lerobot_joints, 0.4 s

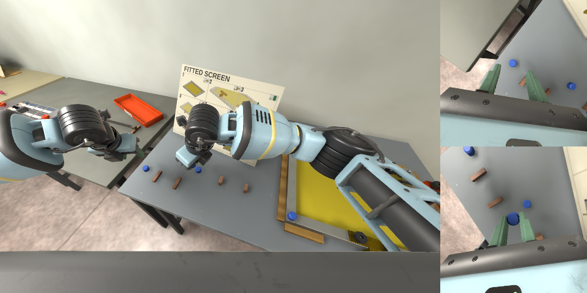R joints 96 7 -80 97 -113 84 35, 452 93 113, 19 27 -95, 80 -60 -1, 23. L joints 95 64 -77 122 -116 84 65, 482 306 119, 36 5 -93, 13 -99 -1, 48. Torso joints 455. Base. Head 0 48. Camera 163 0 519, 67 0 -74, 0 -100 0
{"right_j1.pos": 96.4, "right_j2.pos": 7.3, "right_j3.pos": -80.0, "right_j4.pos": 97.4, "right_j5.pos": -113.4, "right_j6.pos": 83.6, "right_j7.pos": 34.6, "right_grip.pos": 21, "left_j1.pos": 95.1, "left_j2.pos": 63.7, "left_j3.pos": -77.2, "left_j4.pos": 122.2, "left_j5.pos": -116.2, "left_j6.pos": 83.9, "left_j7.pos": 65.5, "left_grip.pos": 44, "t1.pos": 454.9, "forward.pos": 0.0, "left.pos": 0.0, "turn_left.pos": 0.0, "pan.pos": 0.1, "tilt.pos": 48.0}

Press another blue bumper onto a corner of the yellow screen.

{"right_j1.pos": 96.1, "right_j2.pos": 21.7, "right_j3.pos": -77.4, "right_j4.pos": 111.9, "right_j5.pos": -112.9, "right_j6.pos": 89.8, "right_j7.pos": 48.5, "right_grip.pos": 0, "left_j1.pos": 91.7, "left_j2.pos": 62.1, "left_j3.pos": -81.8, "left_j4.pos": 117.8, "left_j5.pos": -119.5, "left_j6.pos": 77.7, "left_j7.pos": 64.6, "left_grip.pos": 44, "t1.pos": 454.1, "forward.pos": -0.1, "left.pos": 0.0, "turn_left.pos": 0.0, "pan.pos": 0.2, "tilt.pos": 48.1}
